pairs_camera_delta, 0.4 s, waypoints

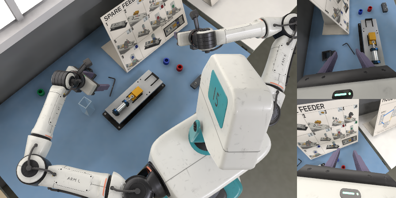R 147 -272 1178, -17 -30 94, 98 -18 12, 54. L -211 -76 1193, 29 -5 96, 79 58 -21, 77. Base. Camera 1197, 4 -38 -92

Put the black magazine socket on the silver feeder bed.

R: position x=+0 y=+0 z=+0 | L: position x=-81 y=-66 z=+48 rotation rx=+6.9 ry=+2.3 rz=-6.0 | base forward=+0 left=+0 turn_left=+0.0
